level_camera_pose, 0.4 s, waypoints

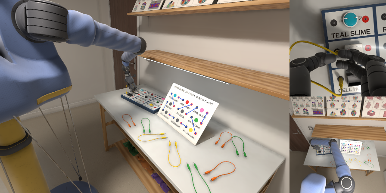R -123 635 1514, 21 96 16, 57 1 -82, 0, tips 0 -15 159, 15 9 156, -15 6 158. Base. Camera 691, 1 42 91, 100 -1 0
R469659628521596516557501418000t500500500i500500500m500500500 B500500500

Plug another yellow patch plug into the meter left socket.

R470661629521596516557501418000t500506496i500497501
